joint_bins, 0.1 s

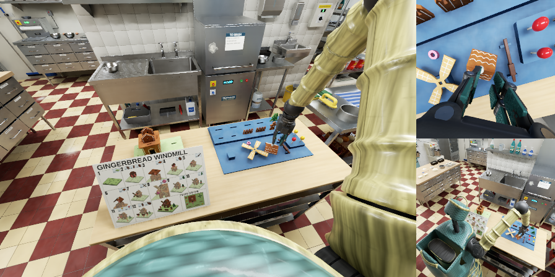R joints 135 18 -17 105 -1 -27 6, 675 -499 942, 0 0 -100, -49 -87 0, 29. Torso joints 715. Base. Head -8 45. Camera 131 -12 1565, 70 -10 -71, -14 -99 0

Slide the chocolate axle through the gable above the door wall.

128 133 128 127 120 128 116 65 128 128 128 128 128 128
